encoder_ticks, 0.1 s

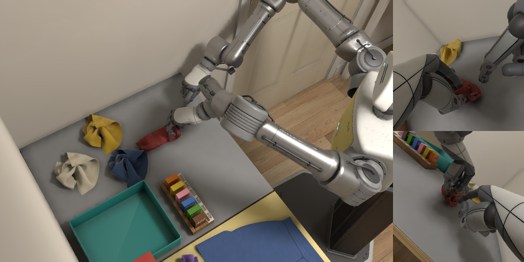R joints 93 58 -110 108 105 1 -11, 672 -95 30, 15 30 -94, 43 84 34, 0, tips 27 86 101, 32 119 131, 5 44 71, -10 41 63. L joints 114 24 -121 89 -115 60 -60, 686 32 32, 19 7 -98, -93 -31 -20, 5, tips 17 -43 132, 24 -64 134, 7 -65 134, -12 -61 131. Torso joints 582. Base. Camera 452 919 1504, 9 -52 -85, -96 -26 6
3102,2711,791,3274,3244,2058,1923,0,27,86,101,32,119,131,5,44,71,-10,41,63,3342,2322,669,3060,739,2733,1367,5,17,-43,132,24,-64,134,7,-65,134,-12,-61,131,582,0,0,2048

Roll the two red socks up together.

3101,2712,792,3274,3243,2058,1923,0,28,86,102,32,119,131,6,43,70,-10,41,63,3332,2357,690,3021,833,2699,1252,0,17,-48,131,24,-60,133,7,-64,134,-12,-61,131,582,0,0,2048
